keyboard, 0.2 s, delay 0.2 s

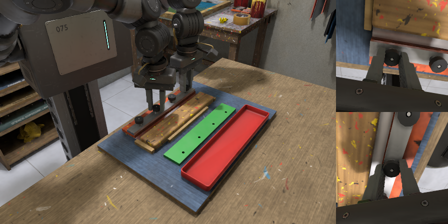R -42 446 639, 0 100 0, -98 0 20, 25. L 53 446 754, 0 100 0, -67 0 -74, 23. Camera 507, -1 59 81, 100 2 0

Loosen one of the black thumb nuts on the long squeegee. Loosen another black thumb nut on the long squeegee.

R> f1 q25 x25 L> f1 q25 x23
